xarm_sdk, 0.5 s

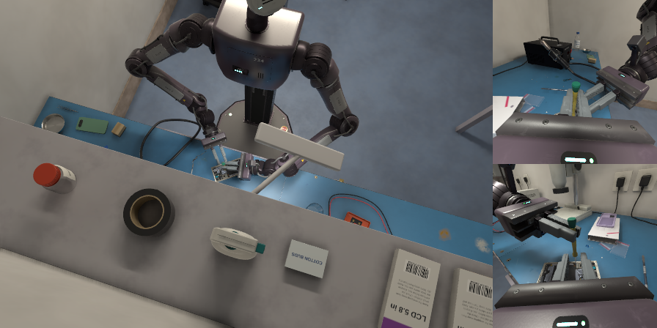R 410 -44 88, 74 59 -33, 63 -78 0, 22. L 437 -21 126, 15 -96 -24, -99 -15 0, 8. Base. Camera 782 179 1459, -27 -8 -96, -29 96 0
right.set_servo_cartesian([409.7, -44.1, 88.2, 180.0, -70.8, 38.8])
right.set_gripper_position(168)
left.set_servo_cartesian([436.5, -21.1, 126.4, 179.1, -76.4, -80.2])
left.set_gripper_position(59)
base.move(0.0, 0.0, 0.0)

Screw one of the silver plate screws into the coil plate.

right.set_servo_cartesian([409.7, -44.1, 88.1, 180.0, -70.8, 38.8])
left.set_servo_cartesian([437.0, -19.4, 125.7, 179.1, -76.4, -80.2])
left.set_gripper_position(0)
